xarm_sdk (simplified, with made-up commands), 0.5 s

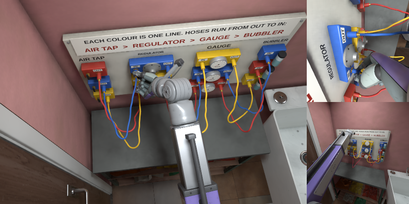R 795 79 448, 76 63 -14, -4 -17 -98, 0, tips 15 46 119, 15 68 123, 7 33 70, -8 29 64, -17 31 56. Base. Camera 328 128 1277, 38 -9 -92, -24 -97 0
arm.set_servo_cartesian([795.3, 78.8, 447.9, -98.1, -6.2, -49.3])
arm.set_gripper_position(0)
arm.move_thumb(14.7, 45.9, 119.0)
arm.move_index(14.8, 68.2, 122.9)
arm.move_middle(6.8, 32.5, 69.6)
arm.move_ring(-7.9, 28.9, 64.2)
arm.move_little(-17.0, 31.0, 56.4)
base.move(0.0, 0.0, 0.0)

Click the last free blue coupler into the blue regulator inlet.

arm.set_servo_cartesian([806.7, 76.7, 451.5, -97.5, -6.9, -49.5])
arm.set_gripper_position(2)
arm.move_thumb(20.3, 74.0, 100.9)
arm.move_index(22.1, 27.1, 106.7)
arm.move_middle(6.8, 32.5, 69.1)
arm.move_ring(-7.8, 28.4, 63.1)
arm.move_little(-16.7, 30.9, 57.4)
base.move(0.1, 0.0, 0.0)
